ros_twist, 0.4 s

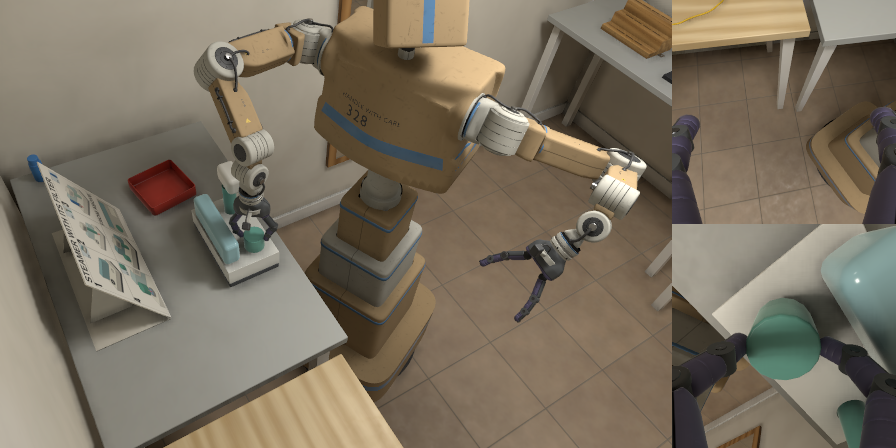R 395 -169 119, 0 0 -100, 45 -89 0, 50, tips 0 -34 146, 0 33 146. L 270 451 269, 53 -42 -73, -54 -83 9, 126, tips 0 75 146, 0 -74 147. Base. Camera 1117 474 1320, -56 -31 -76, -56 83 7

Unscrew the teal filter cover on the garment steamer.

right_twist: {linear: {x: 0.001, y: 0.001, z: -0.001}, angular: {x: -0.01, y: 0.00, z: -0.02}}
right_gripper: {position: 0.055}
right_thumb: {thumb_x: 0.000, thumb_y: -0.033, thumb_z: 0.006}
right_index: {index_x: 0.000, index_y: 0.042, index_z: 0.008}
left_twist: {linear: {x: 0.000, y: 0.000, z: 0.000}, angular: {x: 0.00, y: 0.00, z: 0.00}}
left_gripper: {position: 0.126}
left_thumb: {thumb_x: 0.000, thumb_y: 0.000, thumb_z: 0.000}
left_index: {index_x: 0.000, index_y: 0.000, index_z: 0.000}
cmd_vel: {linear: {x: 0.000, y: 0.000}, angular: {z: 0.000}}
